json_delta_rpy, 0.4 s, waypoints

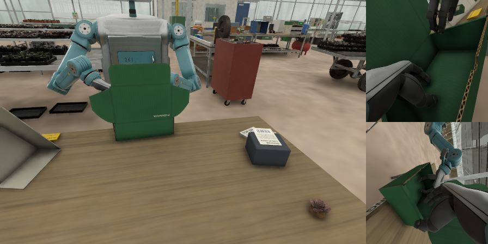R 486 -118 926, 50 5 -86, -1 100 5, 53, tips 15 12 125, 21 80 126, 4 81 125. L 490 47 839, -5 -13 -99, -87 49 -2, 36, tips 15 -21 124, 21 -72 125, 4 -73 126. Base. Camera 1249 -22 1287, -84 23 -49, 24 97 3

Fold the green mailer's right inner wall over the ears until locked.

{"right": {"position": {"x": -7.7, "y": -20.7, "z": 16.4}, "rotation": {"roll": 2.5, "pitch": 6.4, "yaw": -7.9}, "grip": 0.75, "thumb": {"thumb_x": 0.4, "thumb_y": -9.3, "thumb_z": -0.6}, "index": {"index_x": 0.0, "index_y": 10.0, "index_z": -0.6}, "middle": {"middle_x": 0.0, "middle_y": 9.6, "middle_z": -0.4}}, "left": {"position": {"x": 0.0, "y": -10.4, "z": 10.7}, "rotation": {"roll": 2.1, "pitch": -0.2, "yaw": 6.6}, "grip": 0.39, "thumb": {"thumb_x": 0.1, "thumb_y": -0.2, "thumb_z": 0.0}, "index": {"index_x": -0.1, "index_y": 0.8, "index_z": 0.0}, "middle": {"middle_x": -0.1, "middle_y": -0.7, "middle_z": -0.2}}, "base": {"forward": 0.1, "left": 0.0, "turn_left": 0.0}}
